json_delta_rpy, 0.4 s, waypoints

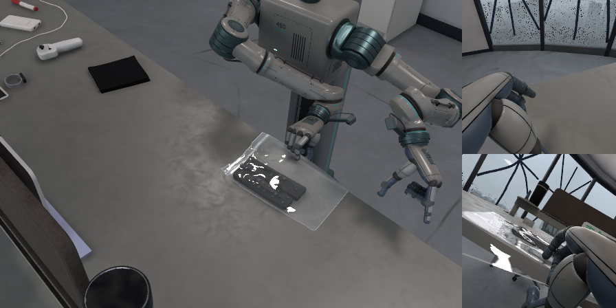R 394 243 -14, 60 19 -77, 79 -3 61, 24, tips 16 18 106, 17 78 106, 7 36 87, -9 31 79, -18 32 70. L 463 550 106, 57 -4 -82, -14 -99 -4, 64, tips 15 10 122, 16 -103 119, 6 -36 87, -8 -31 78, -18 -32 71. Camera 1231 681 908, -55 -46 -70, -65 76 2

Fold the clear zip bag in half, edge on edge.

{"right": {"position": {"x": 13.3, "y": 6.1, "z": 5.0}, "rotation": {"roll": 0.0, "pitch": 0.4, "yaw": 0.2}, "thumb": {"thumb_x": 0.0, "thumb_y": -0.2, "thumb_z": 0.0}, "index": {"index_x": 0.0, "index_y": 0.1, "index_z": 0.0}, "middle": {"middle_x": 0.0, "middle_y": 0.1, "middle_z": 0.1}, "ring": {"ring_x": -0.1, "ring_y": 0.3, "ring_z": -0.6}, "little": {"little_x": 0.4, "little_y": 0.9, "little_z": -0.1}}, "left": {"position": {"x": -0.4, "y": 0.0, "z": 0.3}, "grip": 0.68, "thumb": {"thumb_x": 0.2, "thumb_y": 0.0, "thumb_z": 0.0}, "index": {"index_x": -0.5, "index_y": 0.6, "index_z": 0.3}, "middle": {"middle_x": 0.0, "middle_y": -0.2, "middle_z": -0.6}, "ring": {"ring_x": -0.2, "ring_y": -0.1, "ring_z": -0.5}, "little": {"little_x": 0.2, "little_y": -1.0, "little_z": -0.1}}}
